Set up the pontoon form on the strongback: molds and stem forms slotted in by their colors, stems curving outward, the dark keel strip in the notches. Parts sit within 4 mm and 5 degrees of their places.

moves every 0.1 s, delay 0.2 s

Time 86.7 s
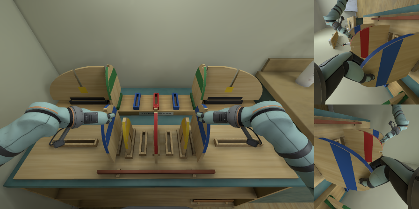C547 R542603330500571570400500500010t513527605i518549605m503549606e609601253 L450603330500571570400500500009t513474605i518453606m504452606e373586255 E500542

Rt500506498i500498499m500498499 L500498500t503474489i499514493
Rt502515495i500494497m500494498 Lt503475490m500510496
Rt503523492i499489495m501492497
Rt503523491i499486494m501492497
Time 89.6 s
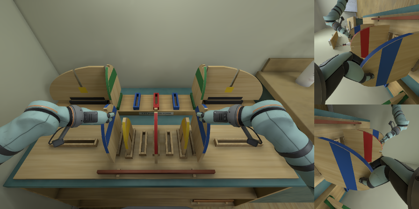C548 R542598329500571570400499500007t514529604i519548605m504548605e611597256 L450598330500571570400498503006t513471605i517452605m503453606e372580258 E500542

R500470508500499501500 L500470508500505503500
R500485515 L500485515
R500494523 L500494523
R500497529 L500497529
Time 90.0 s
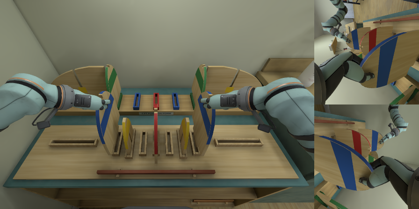C548 R542585333498571570400499499007t514529604i519548605m504548605e612589265 L450585333502571570401493511006t514471605i517452605m503453606e372571265 E500542

R500498535e484501521 L500498536
R500498541 L501498541
R498499546 L502499546
R496499549501500500500 L504499549
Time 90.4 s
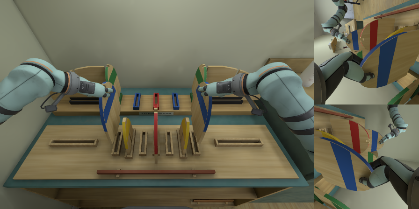C548 R542584347498572570400498498007t514529604i519548605m504548605e606588274 L450584348503571570401493511006t514471605i517452605m503453606e379573274 E500542

R492500550 L509500549
R487500548e464494531 L513500548
R483500544 L516500544
R481499540 L519499539
